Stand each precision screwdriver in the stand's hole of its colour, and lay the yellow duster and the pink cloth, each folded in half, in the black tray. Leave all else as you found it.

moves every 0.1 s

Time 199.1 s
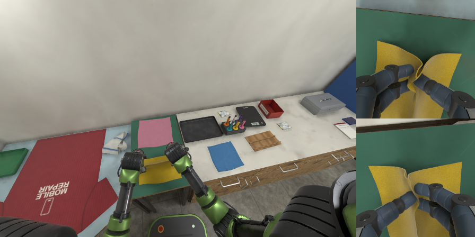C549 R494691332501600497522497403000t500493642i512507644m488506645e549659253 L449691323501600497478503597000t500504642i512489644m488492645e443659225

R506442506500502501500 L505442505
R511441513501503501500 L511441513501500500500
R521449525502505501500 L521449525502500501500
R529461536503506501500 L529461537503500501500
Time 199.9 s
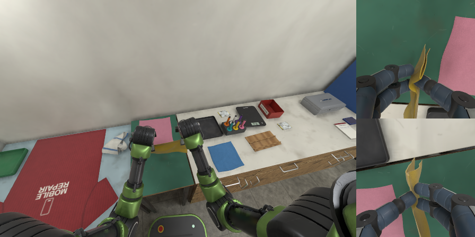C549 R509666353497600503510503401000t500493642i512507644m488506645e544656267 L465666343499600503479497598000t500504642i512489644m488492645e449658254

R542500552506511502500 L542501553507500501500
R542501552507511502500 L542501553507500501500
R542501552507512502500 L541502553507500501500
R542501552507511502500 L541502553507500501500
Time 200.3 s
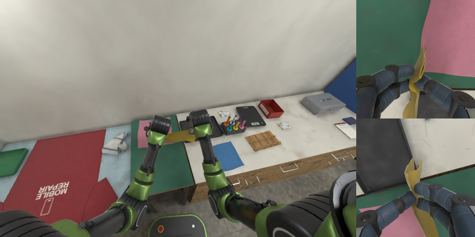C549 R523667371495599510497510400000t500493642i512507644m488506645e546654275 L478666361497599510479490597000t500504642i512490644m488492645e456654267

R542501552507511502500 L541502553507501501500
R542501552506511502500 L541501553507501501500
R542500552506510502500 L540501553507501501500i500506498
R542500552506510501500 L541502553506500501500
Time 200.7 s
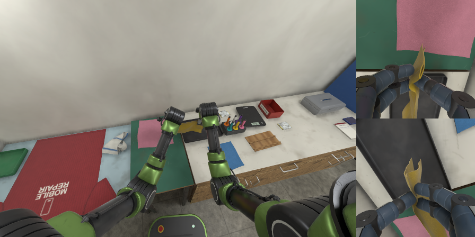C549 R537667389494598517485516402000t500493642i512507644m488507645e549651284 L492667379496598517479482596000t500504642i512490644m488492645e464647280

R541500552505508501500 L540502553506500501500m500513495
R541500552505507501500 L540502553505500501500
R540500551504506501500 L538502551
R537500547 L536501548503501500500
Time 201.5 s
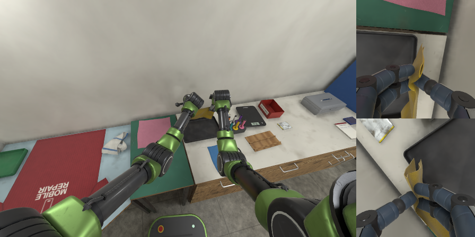C549 R560668418494597523473521406000t500493642i512506644m488507645e556638304 L515667409495597523480476595000t500505642i512490644m488492645e480622303

L499501501501500500500
hold
hold
R498499499
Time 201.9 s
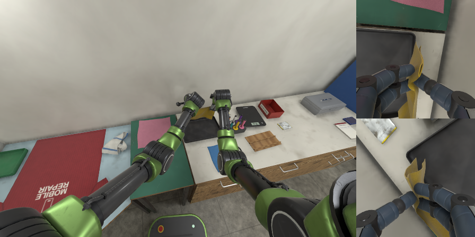C549 R561668419495597524473521406000t500493642i512506644m488507645e556638305 L516667410495597524480475595000t500505642i512490644m488492645e481621303

hold
hold
hold
hold
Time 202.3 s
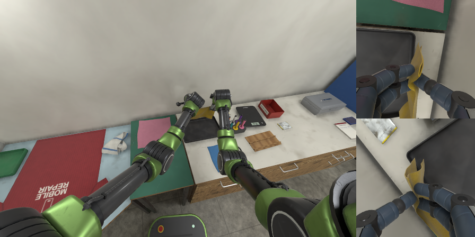C549 R560668419495597524473521406000t500493642i512506644m488507645e556638305 L516668410495597524480475595000t500505642i512490644m488492645e481621303

hold
hold
R498507500 L498510500
R499516501 L499519501
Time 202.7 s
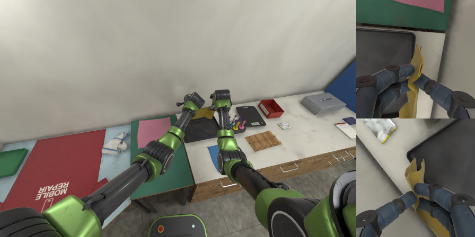C549 R560669420495597524473522406000t500493642i512506644m488507645e556638305 L516668410495597524480475595000t500505642i512490644m488492645e481621304

R500526500 L500529500
R501531496501500500500 L502534496
R502532487 L503535487
R503530478 L503533478
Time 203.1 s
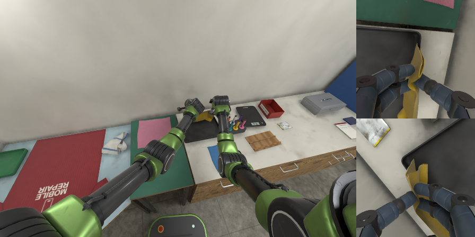C549 R561678419495597524473522406000t500493642i512506644m488506645e556639302 L517678410495597524480475595000t500505642i512490644m488492645e482620303

R503527472 L503531472
R504526470 L504528469
R505526470 L504527469
R505526470 L504527469500499499500
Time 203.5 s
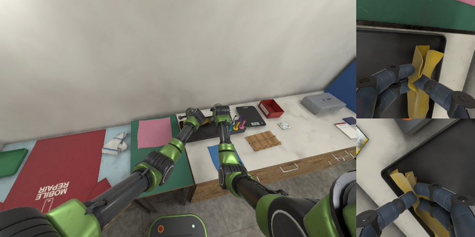C549 R563689409495597525473522406000t500493642i512506644m488506645e557646293 L519689400495597524480475595000t500505642i512490644m488492645e481629297

R505526470 L504527470
R505525470 L505526470
R505524471 L504525471500500500500
R505522474 L504522473
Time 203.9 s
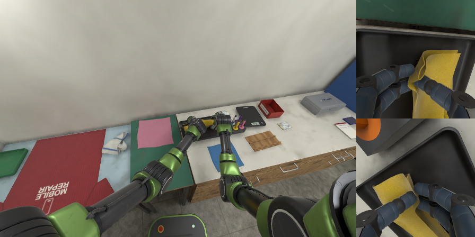C549 R565698399495597525473522406000t500493642i512506644m488506645e557651283 L521698390495597524480475595000t500505642i512490644m488492645e480635289

R504517479 L503517479
R502513485 L502512485
R501507491t500506497i500495498m500494497 L500507491t500493497i500503499m500508497
Rt500497501i500503501m500503500 Lt500504501i500498501m500499500
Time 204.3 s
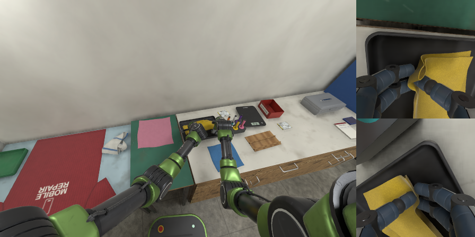C549 R566702395495597525473522406000t500493642i512506644m488506645e557654278 L522702386495597524480475595000t500505642i512490644m488492645e479638286

Rt500491503i500509502m500509502 L499500498t500511503i500494503m500493502
Rt500490503i500510502m500510502 Lt500513503m500491501
hold
Ri500503501m500503501 Lt500504501i500497501
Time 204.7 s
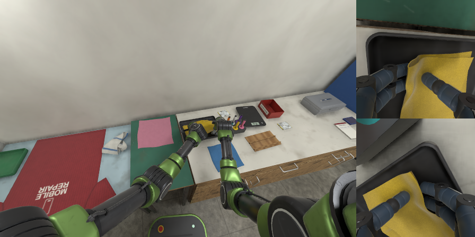C549 R566702395495597525473522406014t500484645i512514646m488515647e557654278 L522702385495597524480475595014t500517645i512486646m488485646e479639285

Ri500502501m500501500 Lm500499500
Ri500502501 Li500497501m500500501
Ri500503501
Li500497501
Li500497500
Ri500504501 Li500497500
Lm500499500
hold
R499496499t500498500i500506501m500502500 L499497499t500502500i500496501m500497500
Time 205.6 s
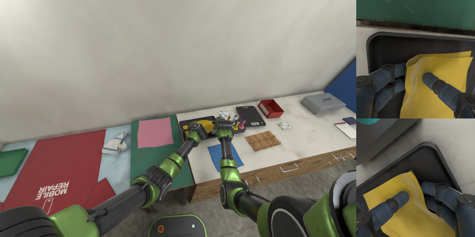C549 R566702395495597525473522406016t500483645i512515646m488516647e557654278 L522702385495597524480475595016t500518646i512483646m488484647e479639286

R499491499i500507501 L499491499m500496500
R499481499t500492500i500514501m500508500 L499481499t500508500i500489500m500491500
R499469499t500484500i500516500m500516500 L499468499t500515500i500485500m500485500
R496456499t500478500i500519499m500522500 L495455499t500522500i500480500m500479500
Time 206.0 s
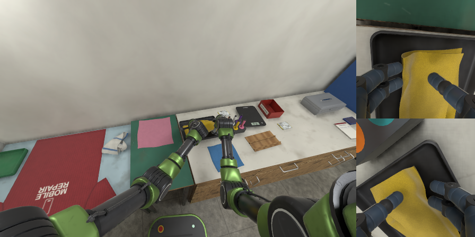C549 R566697394495597525473522406034t500474645i512528647m488524647e557654278 L522697385495597524479475595033t500525646i512474647m488476647e478639285

R490445499i500513499 L489444499i500485500
R478444500499498499500 L475444500499500500500
R462450500497496499500 L460451500498499499500
R448464500496494498500t500499500 L445465501496499499500
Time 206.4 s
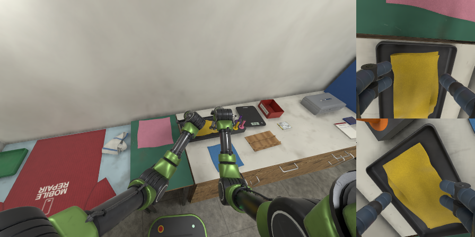C549 R558678395495597523476521405065t500458645i512541646m488540647e555652281 L513678386495597523479477595065t500542646i512459647m488460647e475641284

R438478500495492498500 L435480502495498499500
R433490500494491498500 L430491502494498499500
R431496500493489497500 L428498502493498499500
R430499500493488497500 L428500502493498498500
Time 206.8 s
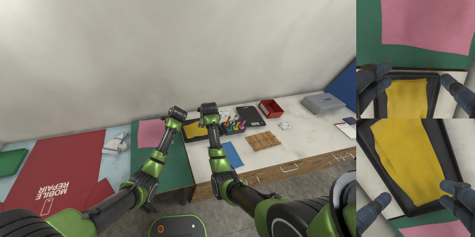C549 R536674395496599515487515402066t500458645i512541646m488541647e549650287 L491675386497599516477484596066t500542646i512459647m488460647e465645283

R430500500493488497500 L428500502492497498500
R430500500493488497500 L428500502492497498500
R430499500493488498500 L428500503493497498500
R430499500493489498500 L428500502493498499500
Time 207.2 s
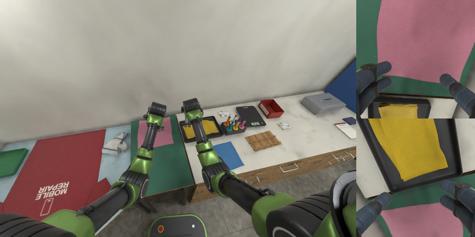C549 R513675395498600507502507400066t500458645i512541646m488541647e540645293 L466675387499600507473493596066t500542646i512459647m488460647e456646285

R431500500494490498500 L428500502494498499500
R432500500495491498500 L430500502495498499500
R434500500496493499500 L432500502496498499500
R441499500498495499500 L440500501497499499500
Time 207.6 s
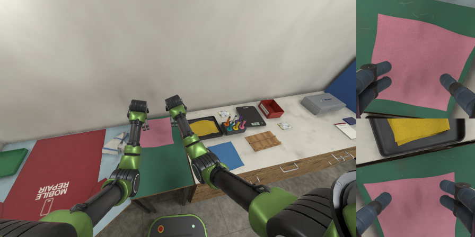C549 R490675395500600500512500401066t500458645i512541646m488541647e530637300 L443676388500600501471499596066t500542646i512459647m488460647e447645287

R453499499499497500500 L451500501
R468499499 L467500500
R484499499 L483499499
L495499499500500501500
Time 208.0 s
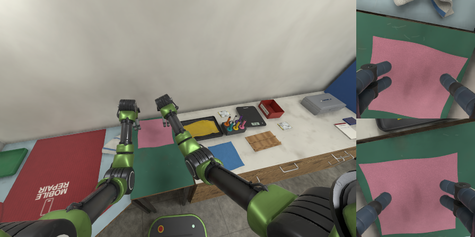C549 R480675395501600500513499401066t500458645i512541646m488541647e523632303 L432676388501600500471501596066t500542646i512459647m488460647e442644288

R500499499
hold
hold
hold
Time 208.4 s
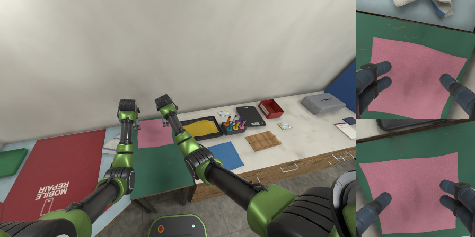C549 R479675395500600500513500401066t500458645i512541646m488541647e523632303 L432676388500600499471501596066t500542646i512459647m488460647e442644289

hold
hold
R502499498
hold
hold
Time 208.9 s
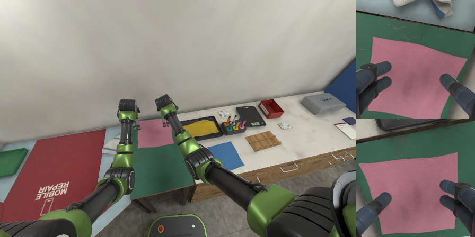C549 R479675395500600500513500401066t500458645i512541646m488541647e523633302 L432676388500600499471501596066t500542646i512459647m488460647e442644289

hold
R502511500 L502510500
R502524502500499500500 L504523501500499500500
R503541503 L505539501
R503550504500499500500 L506549502
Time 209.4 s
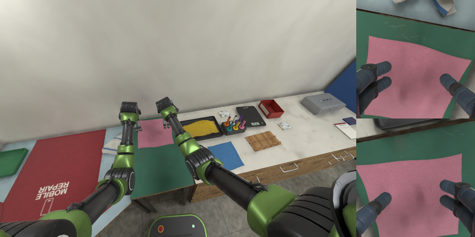C549 R480680396500600500514499401066t500458645i512541646m488541647e523633303 L433680389500600499471501596066t500542646i512459647m488460647e442645288

R503551502500499500500 L505550501500499500500
R503545501500499500500 L504545500
R502535500 L503535499
R502527499 L502527499
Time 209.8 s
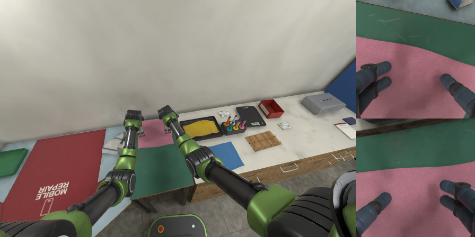C549 R480698397501600499515499401066t500458645i512541646m488541647e523631304 L434698389501600499470501595066t500542646i512459647m488460647e443646286

R501518498 L501518499
R501512498 L500511499
L500505499
hold
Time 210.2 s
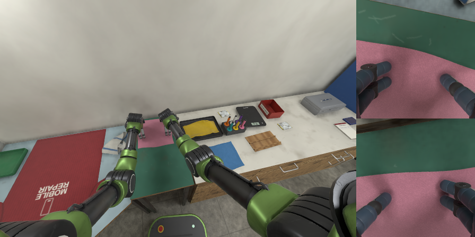C549 R480704397501600499515499401066t500458645i512541646m488541647e523631305 L434704390501600499470501595066t500542646i512459647m488460647e443646286

hold
R501499499
hold
L501499499
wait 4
R501500499
R501501499 L501501499
R501502499 L501502499
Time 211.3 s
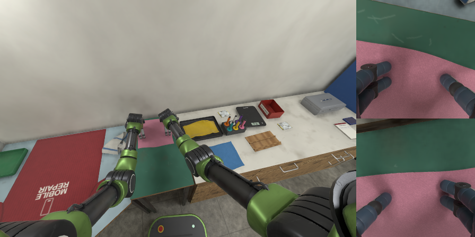C549 R480704397500600499515499401066t500458645i512541646m488541647e523631305 L434704390500600499470501595066t500542646i512459647m488460647e443646286

R501503498 L501503499
L501504499
hold
Rt500509500i500492500m500492500 Lt500492500i500508500m500508500
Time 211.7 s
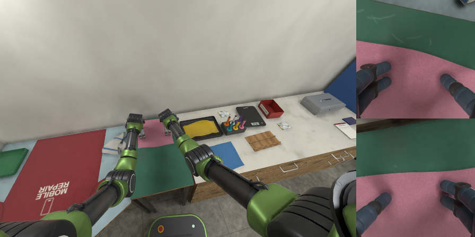C549 R480704398500600500515499401066t500458645i512541646m488541646e523630306 L434704390500600500469500595066t500542646i512459647m488459647e443646287

Rt500512500i500488500m500488500 Lt500488500i500512500m500512500
Rt500512500i500488500 Lm500512500
R501504498t500499500i500488500m500488500 L501503498499500500500t500502500i500512500m500512500
R501504498499500500500t500496500i500488500m500488500 Li500499500m500512500
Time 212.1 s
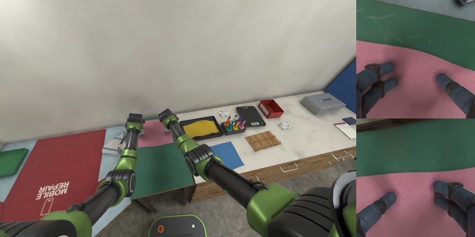C549 R480704398500600500515500401050t500465646i512531647m488532647e523630306 L434704391500600500469500595052t500537646i512465647m488471647e443645287

Ri500488500m500488500 Lt500498499i500501499m500501499
Rt500501500i500499500m500498500 Lt500488498i500506498m500503498
R501503501t500511499i500494498m500495498 Lt500480496i500511498m500507497
R501503500500500500500t500518496i500488496m500490496 L500503499t500477495i500515497m500512497
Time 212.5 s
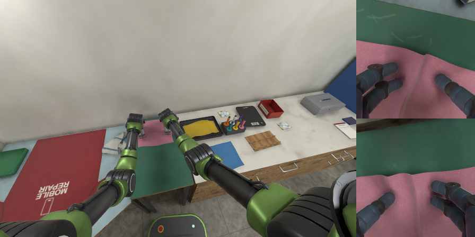C549 R480704398500600499515499401047t500464645i512529647m488527647e522629307 L434704391500600500469500595041t500532644i512470646m488477645e443645288

Rt500522494i500483495m500486495 L500503498498500499500t500480495i500514497m500512497
R501502496499500500500t500519495i500486497m500487497 Lt500487497i500515498m500511498
R501501498t500513497i500490498m500490498 Lt500492498i500516497m500509498
R501501499499500500500t500508499i500492499m500492499 Lt500493499i500513498m500508499
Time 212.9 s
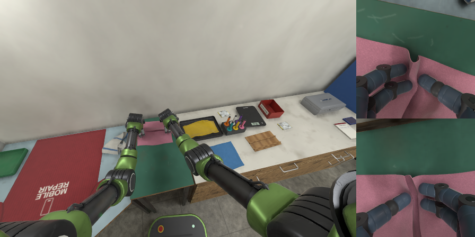C549 R480705397500600498515498401008t500487640i512511643m488512642e522630306 L434705390501600498469503595008t500511640i512482644m488491642e443645288

R501501499t500507499i500493499m500493499 L500501500500500500500t500494499i500510498m500507499
R501501499499500500500i500493499m500494499 L501502499t500495500i500508499
R501502499t500502500i500495500m500496500 L501502499499500500500t500498501i500505500m500503500
R501503499499500500500t500499502i500498501m500499501 Lt500501502i500502501m500501501
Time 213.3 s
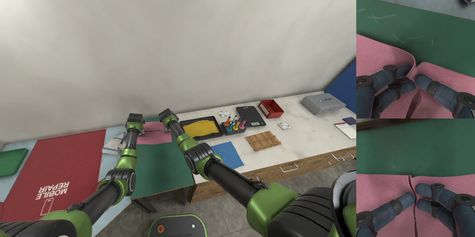C549 R480705397500600497515497401000t500490640i512508643m488507643e522629307 L434705390501600497469503595000t500508640i512489643m488494643e443645288

Rt500497503i500500502m500501502 L500503500t500503503i500500502m500500502
R501503500t500503500i500496500m500496500 Lt500497500i500504500m500504500
R501502500t500509496i500491497m500492497 L500503499t500491496i500509497m500509497
R501501499t500510496i500490497m500491497 L500502499t500490495i500510497m500510496
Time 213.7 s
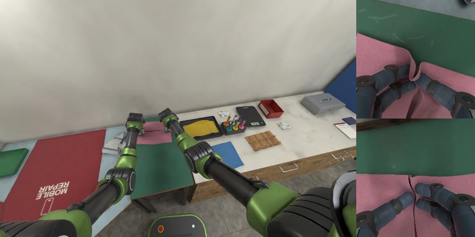C549 R480705398500600497515497401000t500490642i512507644m488507644e522628308 L434705390501600497469503595000t500508642i512489644m488494644e442645289

Lt500490495i500510497
Ri500490496
R501502500t500509496i500489496m500490496
R501501500 L500501500
R501497500 L500498500i500509497
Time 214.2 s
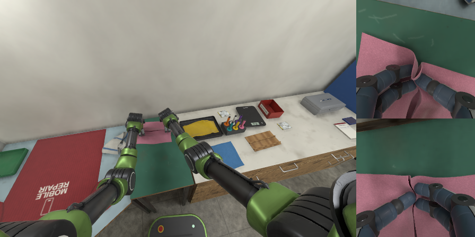C549 R480705398500600496515496401000t500491641i512507644m488506644e522628308 L434705390501600497469504595000t500508642i512491644m488495644e443645289

R501494500 L500495500
R501491500t500509496i500490496 L500492500m500510496
R501491499m500491496 L501491499
Rt500509496 Lt500489496m500511496
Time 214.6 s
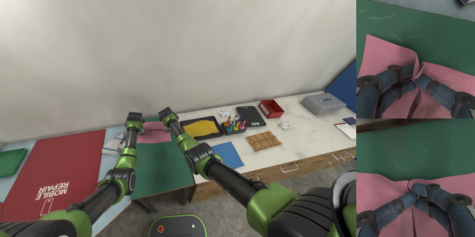C549 R480703397500600496515496401000t500492641i512503644m488504644e523629306 L434703390501600497469504595000t500508642i512492644m488495644e443645288

Rm500491496
Rt500510496 Lt500489495i500508497
Lt500488494i500509496m500512495
Ri500491496
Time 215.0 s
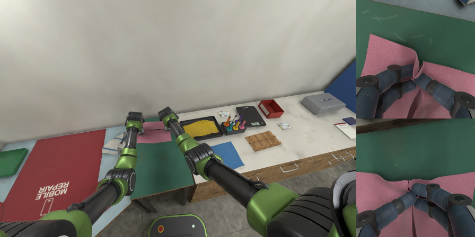C549 R480702397500600496515496401000t500492641i512503644m488504644e523629306 L434702390501600497469504595000t500508642i512492644m488495645e443645288

Rm500490496 L500499499
hold
hold
R501495498t500511495 L500495499
R501489499 L500489499
